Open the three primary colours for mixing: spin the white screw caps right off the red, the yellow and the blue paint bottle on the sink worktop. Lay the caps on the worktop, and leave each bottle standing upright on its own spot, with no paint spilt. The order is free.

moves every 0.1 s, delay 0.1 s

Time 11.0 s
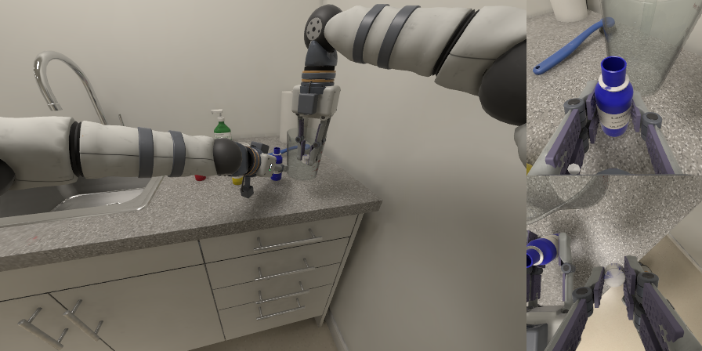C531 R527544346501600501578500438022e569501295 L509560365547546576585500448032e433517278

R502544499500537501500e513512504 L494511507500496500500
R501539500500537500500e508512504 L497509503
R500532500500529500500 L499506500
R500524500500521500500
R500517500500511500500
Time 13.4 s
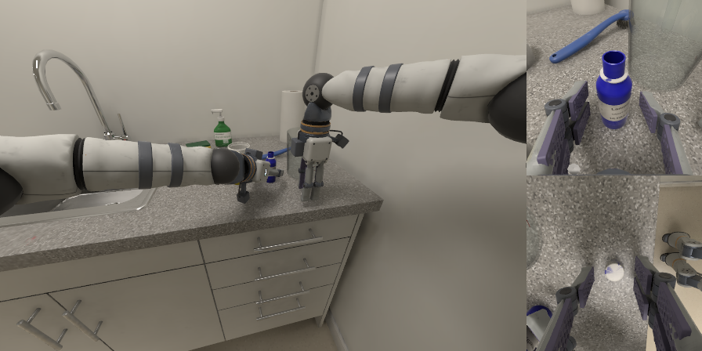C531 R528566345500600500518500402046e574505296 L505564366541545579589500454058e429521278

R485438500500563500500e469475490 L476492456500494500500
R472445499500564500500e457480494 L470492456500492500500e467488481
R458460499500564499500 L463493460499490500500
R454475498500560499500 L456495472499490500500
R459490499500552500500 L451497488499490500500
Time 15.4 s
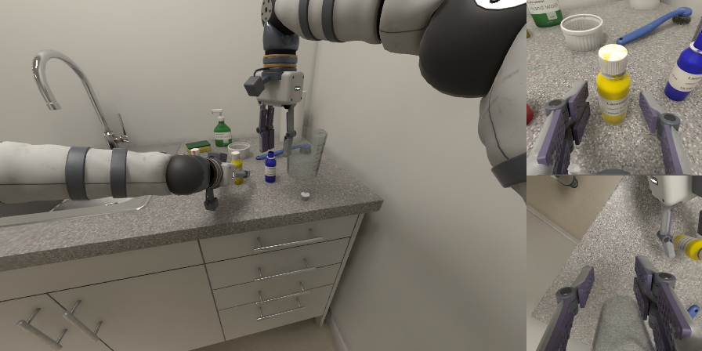C531 R508536344500600500424500565046e544493289 L479563361521545587597500476058e416520273

R500500500500513500500
L500500501
hold
hold
L500500500500500500464
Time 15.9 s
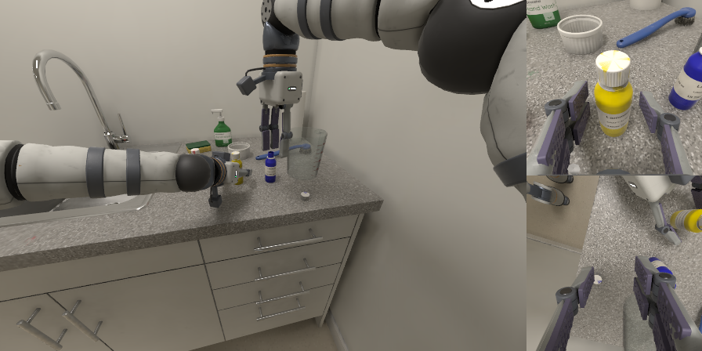C531 R508536344500600500450500587046e543493289 L480564365521545587597500476058e418521274

hold
hold
hold
hold
hold
R500500500500503500500 L500496500
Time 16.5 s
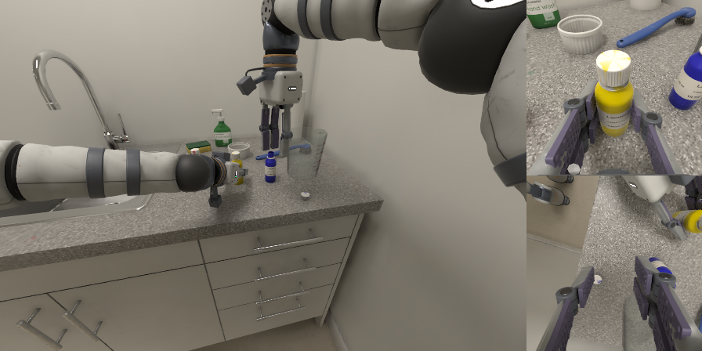C531 R508536344500600500450500586046e543493289 L480564365521545587597500476032e418521274

R500500500500509500500 L500489499
R500500500500514500500 L503483494500502500500
R500500500500516500500 L508482485500505500500
R500500500500517500500 L519487476500509500500
R500500500500517500500 L532493471500513500500
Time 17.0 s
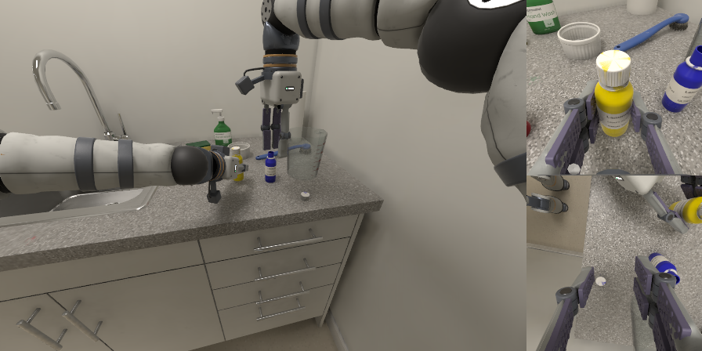C531 R508536344500600500463500593046e542493288 L481559363523545586597500474032e417517273

R500500499500517500500 L542498470499516500500
R500500500500516500500 L546500471499518500500
R500500500500517500500 L543500474500518500500
R500499500500517500500 L536500478500517500500
R500502500500517500500e503500500 L527500483500515499500
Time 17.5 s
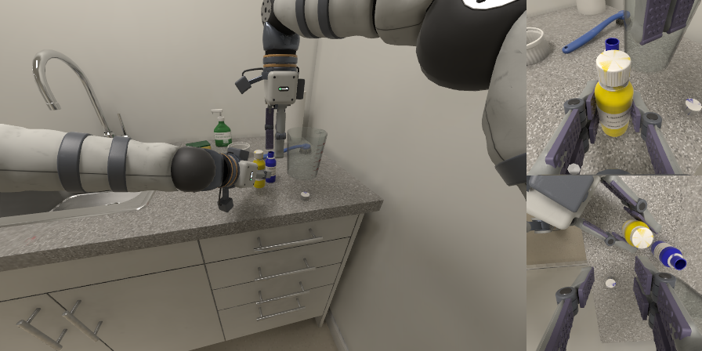C531 R508536344500600500490500600046e542492288 L499558350543546578587501451032e418515272

R500505500500516500500 L520500488500513499500
R500510500500516500500 L512501493500509500500
R500513500500517500500 L506500497500505500500
R500512500501514500500
hold
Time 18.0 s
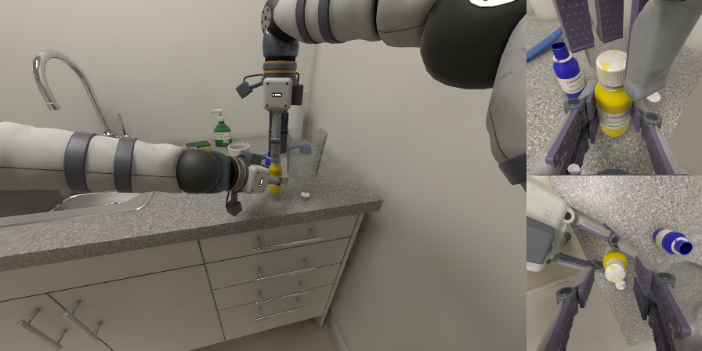C531 R508539344500600500518500598046e543492287 L508558345557545569577500436032e419514272

L499500500
hold
hold
R500500500500500500467
hold
hold
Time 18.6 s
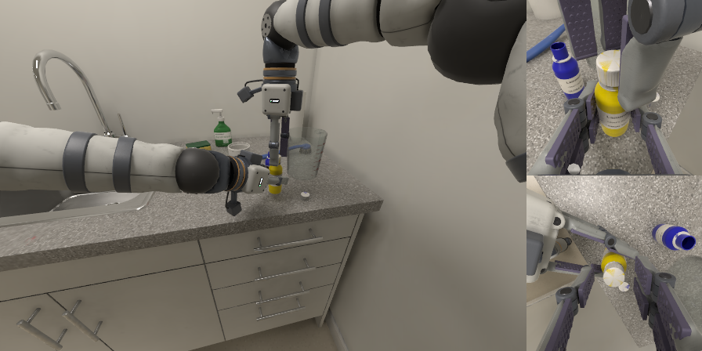C531 R508541344500600501524499597046e543491287 L508558345557545569577500436032e419514272

hold
hold
hold
R500500500499497500500
R500500500500485500500
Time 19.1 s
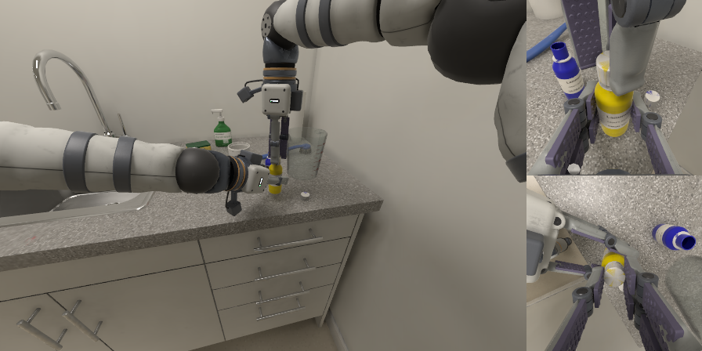C531 R508541344500600500524499597021e543491287 L508558345557545569577500436032e419514272

R500500500500469500500
R500500499500452500500
R500500499499442500500
R500500500500437500500
R499500500500436500500e508507508
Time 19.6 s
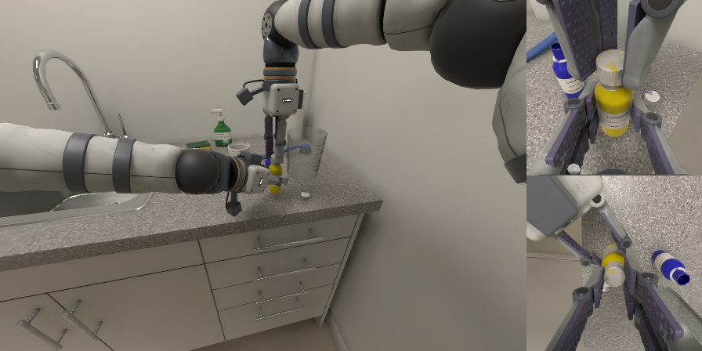C531 R508541344500600500462500592021e545492288 L508558344557545569577500436032e419514272

R500500500500436500500
R500500500500435500500
R500500500500435500500
R500500499500436500500
R499500499500436499500
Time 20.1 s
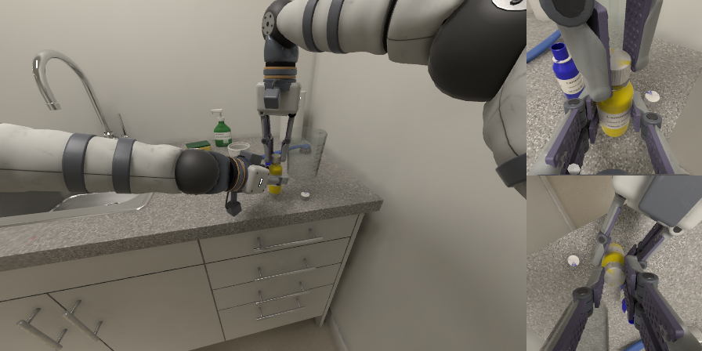C531 R508541344500600500403500523021e548495291 L508558345557545569577501436032e419514272

R500500500500436500500
R500500500500436500500e505507506
R500500500500436500500
R500500500501435500500
R500500500500436500500
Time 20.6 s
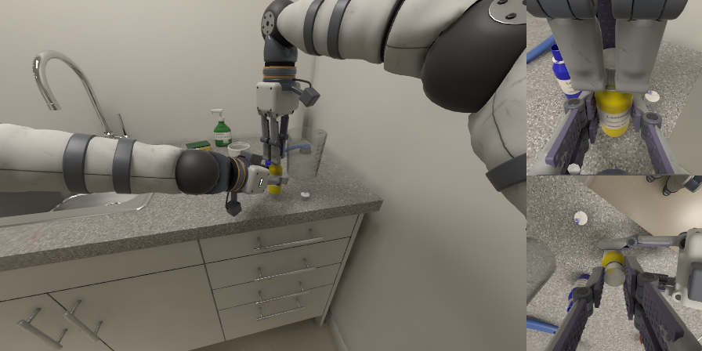C531 R508541344500600500439500421021e549498293 L508558345557545569577501436032e419514272

R500500500500436500500
R500500500500436500500e503506504
R500499500501436500500
R500499500500435501500
R500497500500435501500
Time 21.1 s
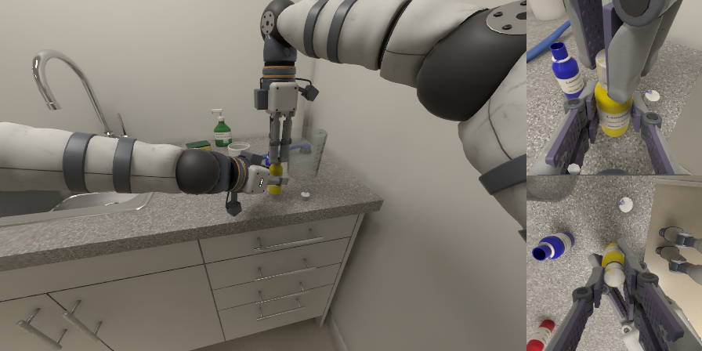C531 R508540344501600500538500407021e550500295 L508558344557545569577501436032e419514272

R500498500500436501500e503505504
R500498500501436501500
R500497500500437501500
R500498500500438500500
R500497500500444500500
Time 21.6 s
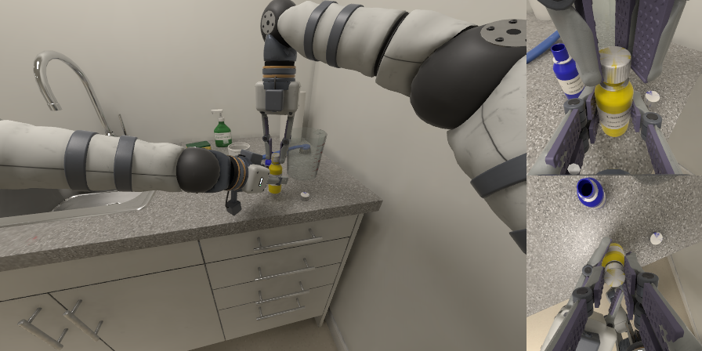C531 R508540345500600500599500486021e551502297 L508558345556546569577501436032e419513272

R500498500500462500500
Re501504502
R500500500500496500500
hold
hold
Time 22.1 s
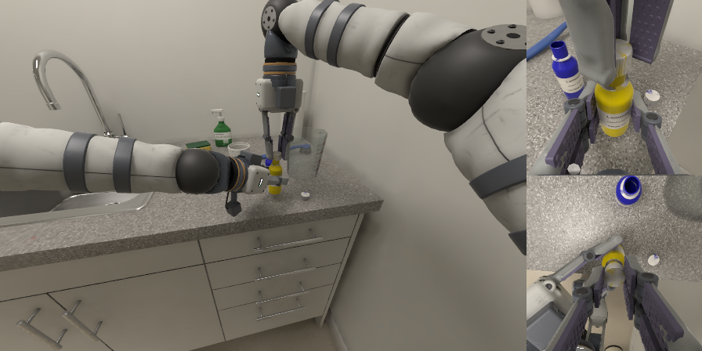C531 R508539344500600500596500529021e551503297 L508558344557545569577500436032e419514272

hold
R500494500 L500500500500500500507
R501488500500503500500
R506489498500515500500 L496500503500497500500
R512498497500530500500 L490500506500493500500
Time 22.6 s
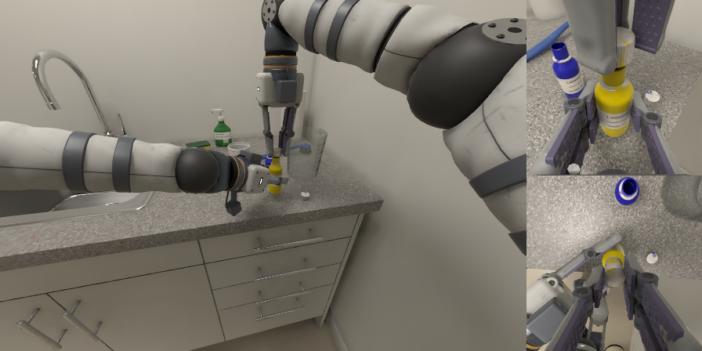C531 R508537344500600500596500528021e550502296 L508558344557545569577500436032e419514272

R518514496500542500500 L481500512500490500500
R520528496500547500500 L473500516500488500500
R516539496500548500500e535508503 L464500522500486500500
R510545497499548501500 L458500526500484500500
R504544499499549501500 L456500529500483500500
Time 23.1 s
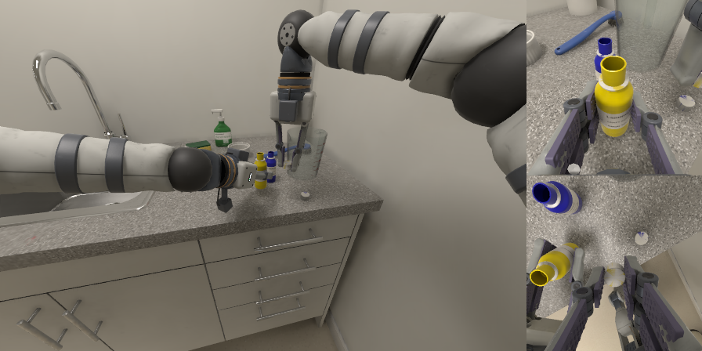C531 R515544343501600501594500466021e562502296 L498558350546545577586500449032e416515272

R502542500499549500500 L458502528500483500500
R501535500500548500500 L468502526500485500500
R500530500501547500500e506505501 L477504524500487500500
R500524499500537500500 L489511517500491500500
R500519500500524500500 L497517509500495501500
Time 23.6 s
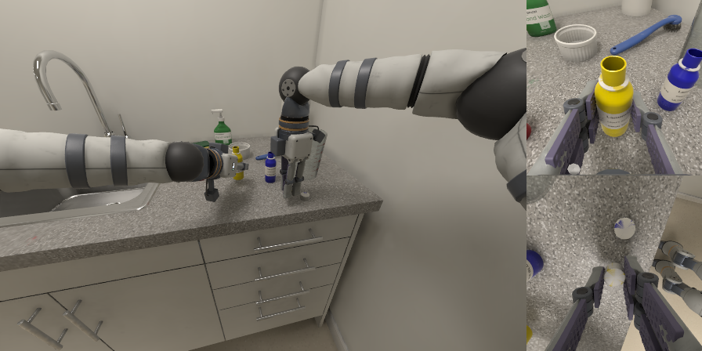C531 R516565343500600500536500407021e567505298 L480559364524546586596500473032e416517272

R500512500500512500500 L500514504
R500508500 L501511501500499500500
R500505500 L501506500
hold
hold
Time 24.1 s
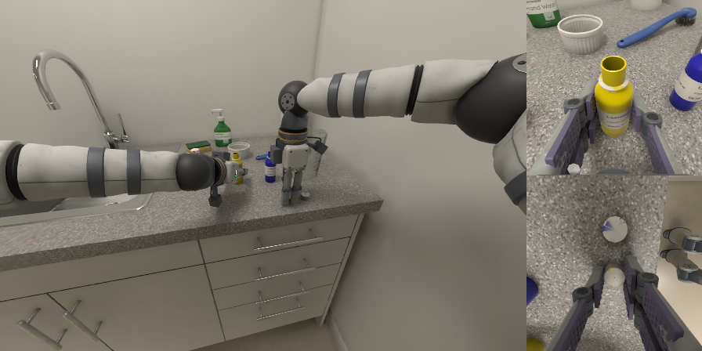C531 R516569342500600500521500402021e567507298 L480564366521545587597500477032e418521274

hold
R500501500500500500524 L500501500500500500525
hold
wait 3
L500499500
R500497500 L499498498
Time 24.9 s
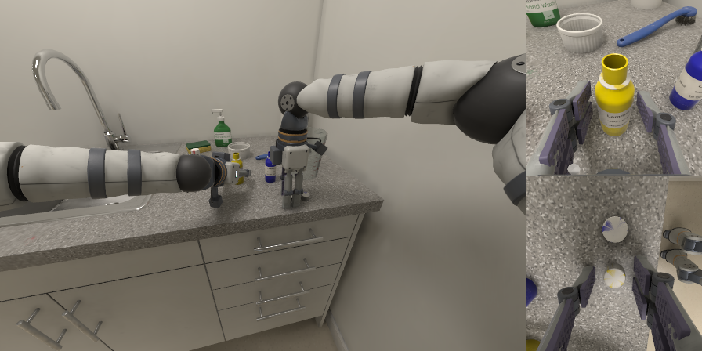C531 R516570342500600500521500402046e567507298 L480565366521545587597500477058e418521274

R500489500500502500500 L498497491
R500477500500508500500 L495494482
R499459500500527500500 L490490469500499500500
R497446499500547500500 L481488461500498500500
R488438497500561500500e474474486 L465489467500496500500
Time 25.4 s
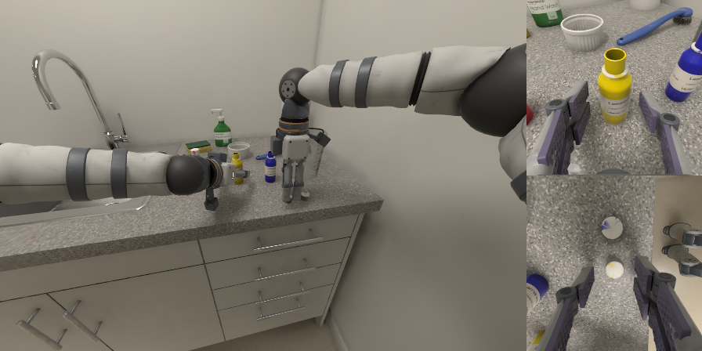C531 R516562342500600500509500400046e566503296 L479562359521545587597500477058e413519271

R477440495500564500500e464478487 L450492481500495500500
R462454492500564500500e453485490 L441497497499494500500
R452469490500562500500e446491491 L440499506499494500500
R454485490500556500500e451498494 L448501508499495500500
R464494493500546500500 L461499507500496500500
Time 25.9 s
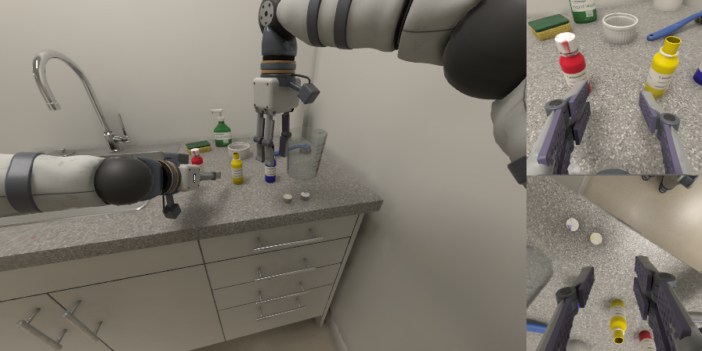C531 R504538340500600500420500440046e548494291 L457559351514545588599500484058e398518259

R480500496500529500500 L478499504
R492502499500513500500 L491501501500498501500
R499500500
L501499500
hold
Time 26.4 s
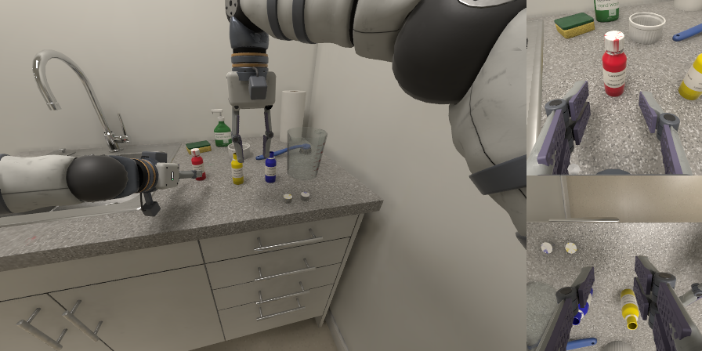C531 R495536338500600500402500479046e538495289 L446559353511545589599500488058e394518255

R500500500500508500500 L501502507
R500500500500523500500 L502506519
R500500500500540500500 L504509531
R500500501500553500500 L505511539
R500501500500556500500 L505510537
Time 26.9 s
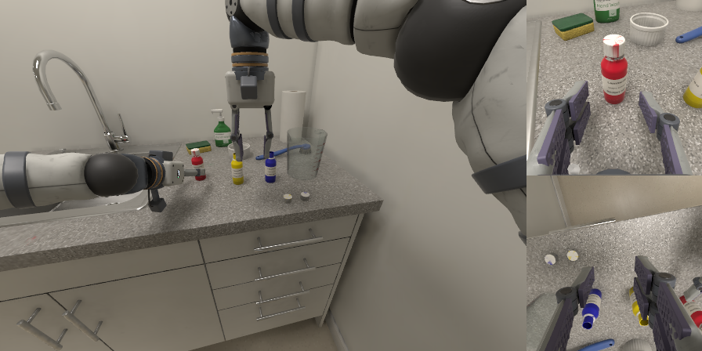C531 R495536338500600500400500505046e538494288 L447561359510545589599500488058e398519259

R500500500500553501500 L504508529
R500500500500538500500 L503505518
R500500500500520500500
hold
R500500500
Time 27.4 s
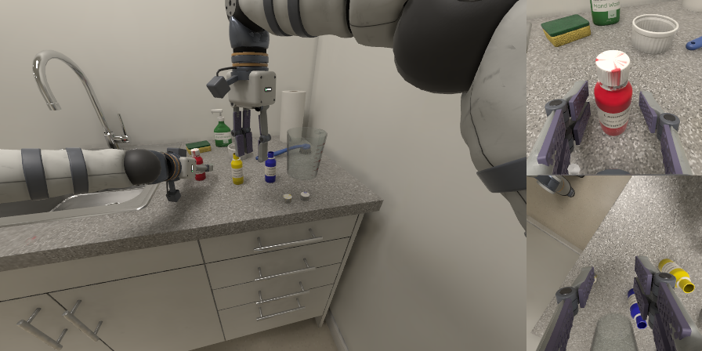C531 R494536338500600500427500569046e536493286 L449564371510545588599500488058e405522267

R501499500500500500500
L500500500500500500464
R500500500
hold
hold
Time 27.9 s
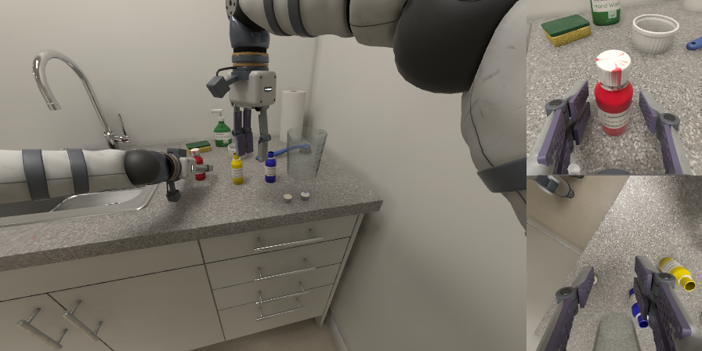C531 R495536338500600500428500569046e536493286 L449564371510545589599500488056e405522267

hold
hold
R500500500500501500500 L500498500
R500500500500506500500e503502502 L500492499
R500500500500511500500 L500485496
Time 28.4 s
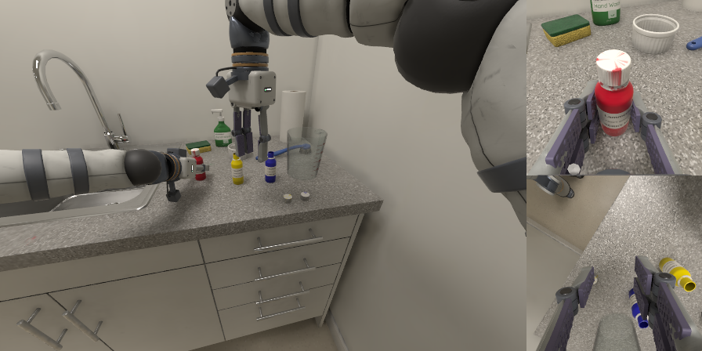C531 R495536338500600500428500569046e536493286 L449564371510545589599500488031e405522267

R500500500500515500500 L500483483500501500500
R500500500500516500500 L502484470500503500500
R500500500500516500500 L515490462500507500500
R500500500500516500500 L531496463500511500500
R500500500500516500500 L545500467499514500500
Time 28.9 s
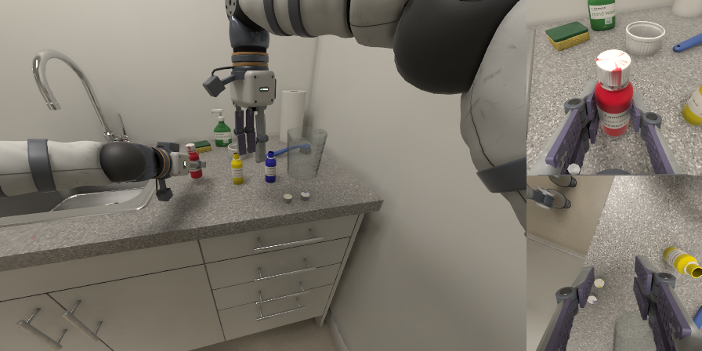C531 R495536338500600500445500584046e536493286 L451557362514545588599501485031e400517261

R500500500500516500500 L551501470499516500500
R500500500500515500500 L553501473499517499500
R500500500500515500500 L553501474500517499500
R500500500500516500500 L553500475500517500500
R500500500500516500500 L550500477500517500500
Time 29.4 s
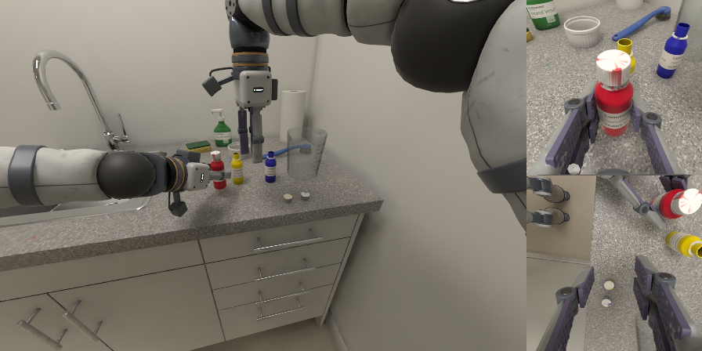C531 R495536338500600500468500595046e535492286 L473558348535545582592500461031e401515261

R500500500500516500500 L544500479500516500500
R500501500500515500500 L536500483500514500500
R500504500500516500500 L526500487500512500500
R500508500501516500500 L518500491500510499500
R500511500501516500500 L509500495500506499500
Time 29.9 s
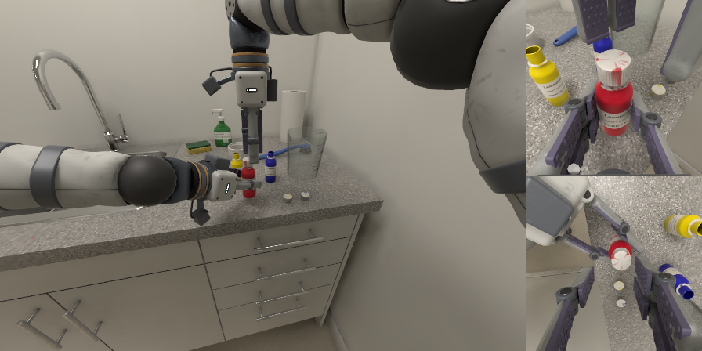C531 R495537338500600500494500600046e534492285 L492558339553545572581501441031e406514264

R500513500500515500500
R500509500 L500499500500501500500
hold
R500500500500501500500
L500500500
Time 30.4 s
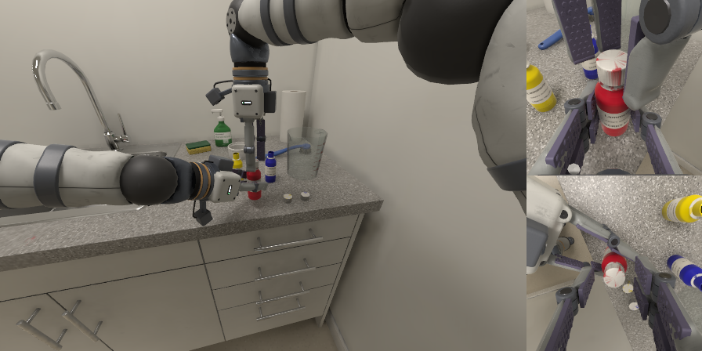C531 R495541338500600500513500599046e535491284 L495557338557545569577500436031e406514264

hold
hold
R500500500500500500468
hold
hold
hold
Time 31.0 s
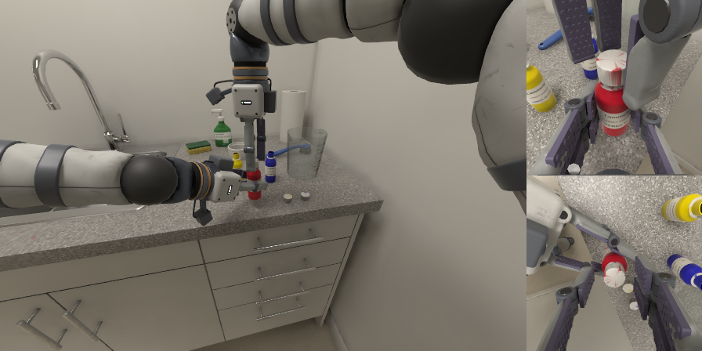C531 R495541338500600500514500599045e535491284 L495558338557545569577500436031e406514264

hold
hold
hold
hold
R500500500500491500500
R500500500500477500500
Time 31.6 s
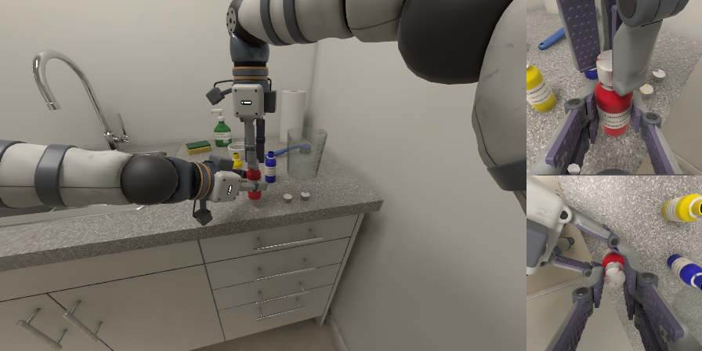C531 R495541338500600500513500599022e535491284 L495558338557545569577500436031e406514264

R500500500500460500500
R500500500500447500500e509504507
R500500499500439500500
R500500500500436501500
R500501500499436500500
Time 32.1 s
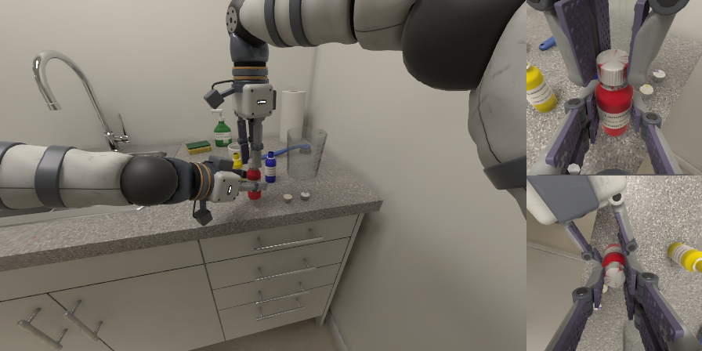C531 R495541338501600500452500588022e538492286 L495558338557545569577500436031e406514265

R499500500500436500500
R499500500500436500500
R499500499500436500500e506506507
R500500500500436500500
R500500500500436501500
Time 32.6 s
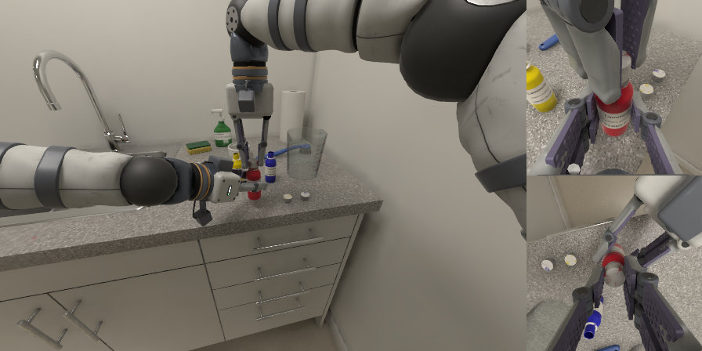C531 R494541338501600500400501492022e540494289 L495558338557545569577500436031e406514265

R500500500499436501500
R500500499500436500500
R499500500500435500500
R499500500500436500500e505508506
R500500500500436500500
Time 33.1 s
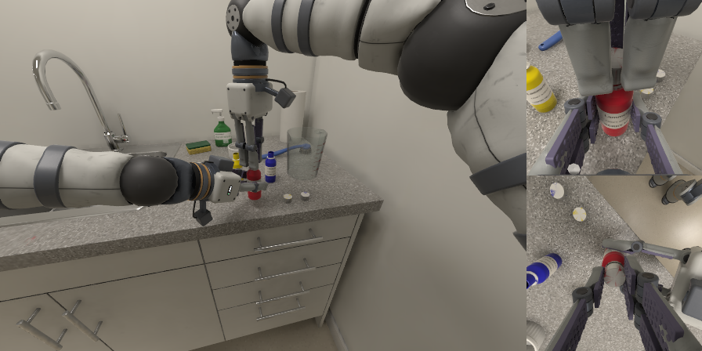C531 R495541338500600500448501415022e542497291 L495558338557545569577501436031e406514264

R500500500500436501500
R500500500499435501500
R500499499500436500500
R500498499500435500500
R500498499500435500500e502505504
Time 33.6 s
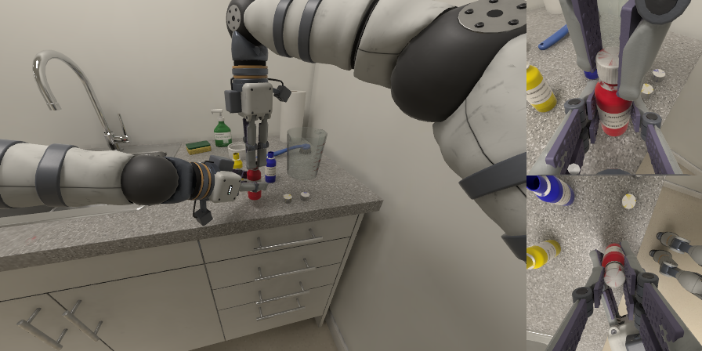C531 R494541338500600500547500412022e543500294 L495558338557545569577501436031e407513265

R500498500499436500500
R500498500500436501500
R500497500500437501500
R500497500500439501500
R500498500500452500500e500504503
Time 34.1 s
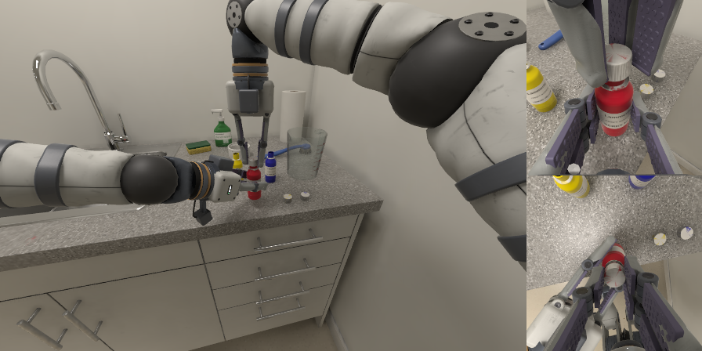C531 R494539338500600500600500507022e543501295 L495558338557545569577500436031e406513264

R500500500500473499500
hold
hold
hold
R500493500 L500500500500500500507
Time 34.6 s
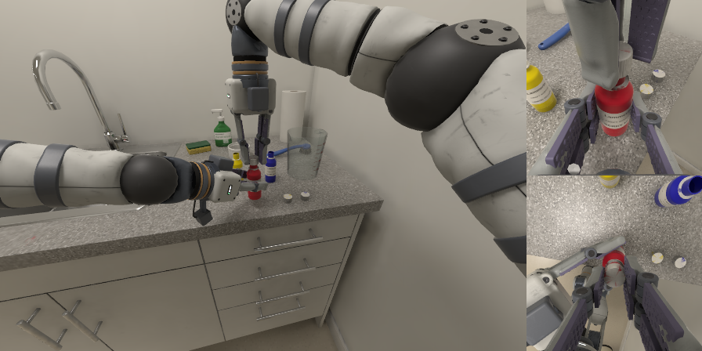C531 R494539337500600500592500540022e543502296 L495557338557545569577500436031e406514264

R501487500500503500500 L499500500
R504488501500513500500 L495500502500497500500
R509496502500526500500 L489500505500494500500
R515505503500534500500 L480501510500491500500
R519512504500536500500e525502505 L471500514500489500500
